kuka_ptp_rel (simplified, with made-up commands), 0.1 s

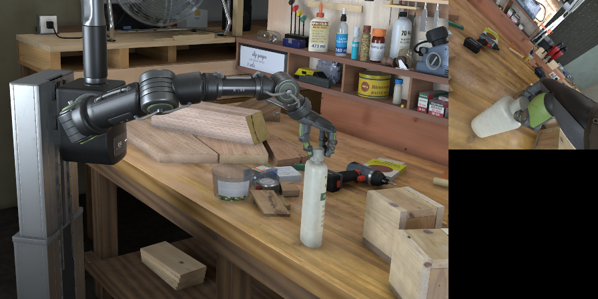R joints 119 19 55 52 -47 -49 -12, 664 -31 261, 6 1 -100, 83 56 6, 25, tips 16 31 112, 26 73 114, 6 72 114, -11 67 112, -27 67 99. Torso joints 815. Camera 700 -1643 731, -17 94 -29, 98 18 3

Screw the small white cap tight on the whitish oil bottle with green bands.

PTP_REL {A1 0.74, A2 0.25, A3 -0.68, A4 1.37, A5 -0.35, A6 0.47, A7 1.36}
GRIP(10.5)
